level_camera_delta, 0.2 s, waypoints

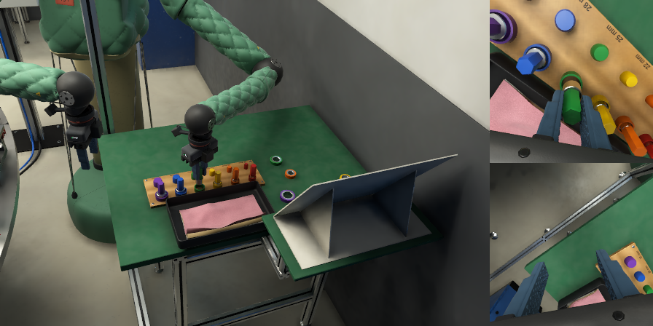R -367 760 893, 0 100 0, 5 0 100, 59. L -78 907 1014, 0 100 0, 68 0 74, 20. Base. Camera 1771, 5 64 76, 100 -7 0

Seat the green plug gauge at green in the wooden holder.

R500500500 L500503499500500500491 B500500500
